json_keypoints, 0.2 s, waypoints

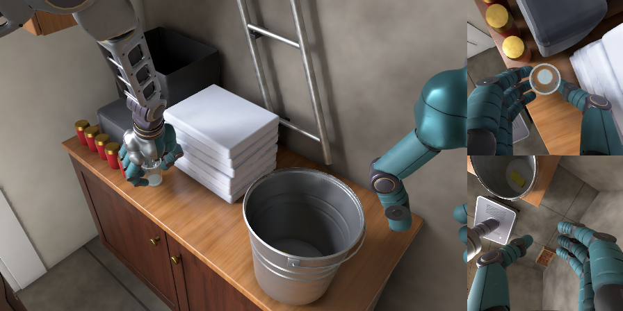R 597 -573 531, 0 -1 -100, 45 -89 1, 60, tips 0 -45 232, 37 42 234, 0 43 235, -37 43 234. L 686 224 79, 15 31 -94, 91 -42 0, 52, tips 0 41 231, 37 -39 235, 0 -40 235, -37 -37 234. Camera 171 -587 934, 56 50 -66, 66 -75 0
{"right": {"points": [597.2, -572.0, 650.8, 579.4, -537.4, 530.5, 615.5, -608.5, 531.2], "thumb": [0.0, -45.3, 231.6], "index": [36.8, 42.4, 234.1], "middle": [0.0, 42.7, 234.5], "ring": [-36.8, 43.0, 234.3]}, "left": {"points": [668.0, 186.5, 191.4, 718.2, 209.3, 79.0, 653.0, 239.2, 78.8], "thumb": [0.0, 40.6, 231.3], "index": [36.8, -39.3, 234.6], "middle": [0.0, -39.5, 234.6], "ring": [-36.8, -37.1, 234.1]}}

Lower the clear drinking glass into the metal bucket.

{"right": {"points": [597.2, -572.1, 650.9, 579.4, -537.2, 530.5, 615.7, -608.9, 531.2], "thumb": [0.0, -45.0, 231.5], "index": [36.9, 41.9, 234.0], "middle": [0.0, 43.1, 234.4], "ring": [-36.9, 43.1, 234.2]}, "left": {"points": [669.1, 185.5, 213.8, 712.2, 211.7, 101.3, 661.3, 235.1, 101.2], "thumb": [0.0, 32.5, 229.8], "index": [36.9, -34.3, 233.6], "middle": [0.0, -34.5, 233.6], "ring": [-36.9, -34.9, 233.8]}}
